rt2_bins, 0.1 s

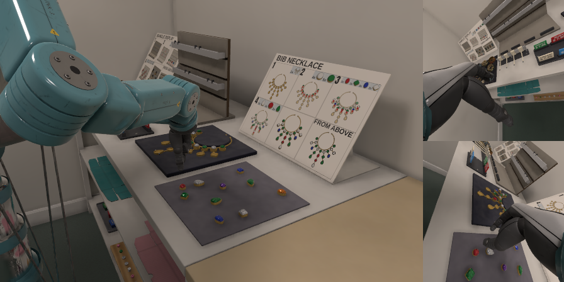R 291 -377 59, 0 1 -100, 90 44 1, 13, tips 15 27 125, 15 66 125, 7 44 74. L 372 283 238, 0 0 -100, -100 0 0, 96, tips 15 12 123, 21 -106 124, 4 -106 125. Base. Camera -297 -807 418, 80 47 -39, 51 -86 0

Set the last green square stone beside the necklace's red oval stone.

0 116 119 125 128 128 116 220 128 128 128 128 128 128 128 128 128 128 128 128 128 128 128 0 128 128 128 128 128 128 128 128 128 128 128 128
